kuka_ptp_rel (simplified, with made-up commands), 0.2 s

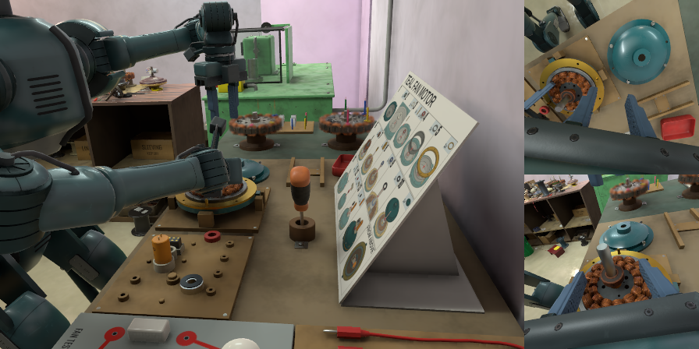R joints 72 38 -94 102 -39 37 -79, 389 43 76, -20 90 -38, 98 21 -1, 78. L joints 97 47 -83 117 100 -98 31, 389 169 170, 0 0 -100, 64 77 0, 43. Torso joints 333. Base. Camera 616 -747 386, -15 92 -36, 99 14 -5

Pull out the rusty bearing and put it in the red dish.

R: PTP_REL {A1 -1.23, A2 -0.86, A3 -0.12, A4 -0.95, A5 -0.39, A6 -0.41, A7 -0.84}
L: PTP_REL {A1 -0.78, A2 -8.03, A3 -0.49, A4 -2.48, A5 -1.05, A6 1.23, A7 5.35}
